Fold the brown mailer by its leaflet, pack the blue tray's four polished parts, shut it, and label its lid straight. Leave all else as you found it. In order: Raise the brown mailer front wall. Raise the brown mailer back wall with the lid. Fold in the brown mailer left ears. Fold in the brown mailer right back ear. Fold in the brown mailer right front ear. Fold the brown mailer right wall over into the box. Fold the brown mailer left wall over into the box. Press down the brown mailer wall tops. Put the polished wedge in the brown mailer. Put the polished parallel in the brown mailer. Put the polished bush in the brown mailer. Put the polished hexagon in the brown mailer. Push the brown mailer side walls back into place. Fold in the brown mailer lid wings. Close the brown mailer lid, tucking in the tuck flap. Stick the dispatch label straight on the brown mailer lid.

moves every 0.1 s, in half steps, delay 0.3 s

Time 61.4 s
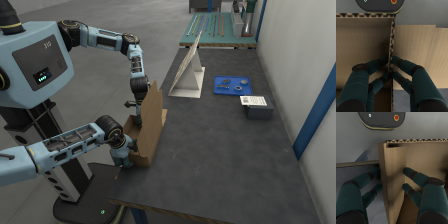C538 R452651369506596528521472594040t519471630i519528630m481528630r481474630e395579303 L465655422502600500521500598000t518503630i519489631m481494630r481507630e445580493

R496508493492500502500t500507499i500489498m500490498r500509498
R496506493494500501500t500507499i500489498m500489498r500510498
R496504493497500499500t500507499i500489497m500489497r500511497e502494499
R498502492503500498500t500507499i500488497m500489497r500511497
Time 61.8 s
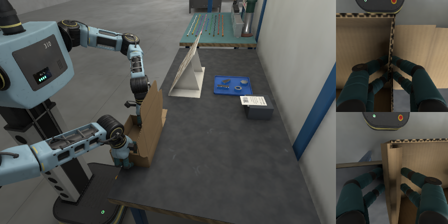C538 R452653368505597523522476595030t519477630i519522630m481523630r481479629e396579304 L465655422502600500521500598000t518503630i519489631m481494630r481507630e445580493

R498502492512500498500t500506499i500487497m500488497r500512497
R497502490519500496500t500506498i500486496m500487496r500513496
R495502491523500496500t500507498i500485495m500485495r500513496
R495502491524500493500i500483494m500484494r500514495
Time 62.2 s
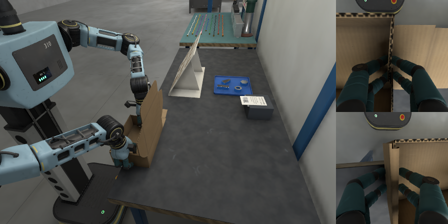C538 R452653367505597522522477595021t519482629i519519629m481520629r481483629e396578304 L465655422502600500521500598000t518503630i519489631m481494630r481507630e445580493

R496502493526500493500t500507497i500481492m500482493r500515494
R496500493526500493500t500507497i500479491m500480492r500515494
R497500495525500495500t500508497i500478490m500479491r500516493
R498500497522498494500i500477489m500478490r500516493
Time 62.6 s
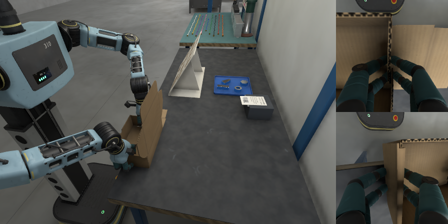C538 R451653366507594533521466592020t519483629i519519630m481520630r481485629e392578301 L465655422502600500521500598000t518503630i519489631m481494630r481507630e445580493

R499498498520498495500t500508498r500517493
R499498498518500495500t500509497m500482491r500518492
Rt500511497i500482492m500483493r500520492
Rt500512496i500481491m500482492r500521491
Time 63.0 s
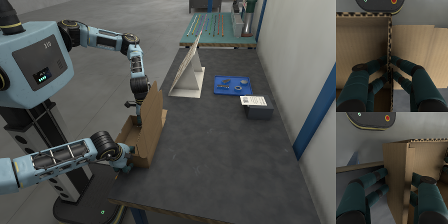C538 R451653366510589544520455587012t519486628i519513628m481514628r481487628e388579299 L465655422502600500521500598000t518503630i519489631m481494630r481507630e445580493

Ri500479489m500480490r500521490
Rt500512495i500476487m500477487r500522489
Ri500475486m500476486r500523488
Rt500513494i500474485m500475485r500524487
